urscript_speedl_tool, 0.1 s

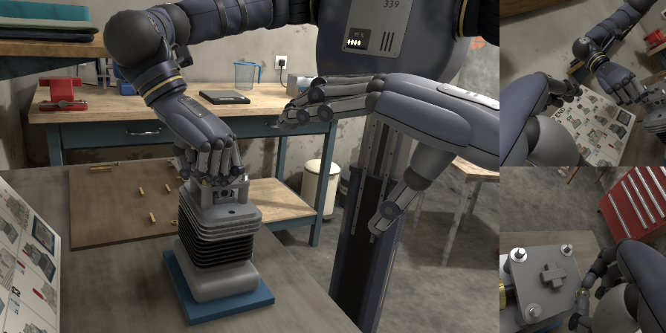R -45 232 500, 1 100 0, 94 -1 -35, 1, tips 18 36 105, 18 60 107, 6 43 70, -10 40 62, -21 39 56. L 91 120 319, -51 76 40, 60 65 -47, 96, tips 15 12 123, 21 -106 124, 4 -107 125, -13 -107 121, -28 -103 103. Base. Camera 1286, 3 36 93, 100 -7 0

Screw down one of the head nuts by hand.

speedl(in_tool([0.000, 0.000, 0.000, -0.01, -0.02, 1.43]), a=5) # right
rq_move(255) # right
set_thumb([0.000, 0.000, 0.000]) # right
set_index([0.000, 0.000, 0.000]) # right
set_middle([0.002, 0.002, -0.021]) # right
set_ring([0.001, -0.004, -0.015]) # right
set_little([0.000, 0.010, -0.014]) # right
speedl(in_tool([0.000, 0.000, 0.000, 0.00, 0.00, 0.00]), a=5) # left
rq_move(0) # left
set_thumb([0.000, 0.000, 0.000]) # left
set_index([0.000, 0.000, 0.000]) # left
set_middle([0.000, 0.000, 0.000]) # left
set_ring([0.000, 0.000, 0.000]) # left
set_little([0.000, 0.000, 0.000]) # left
set_base([0.000, 0.000, 0.00])
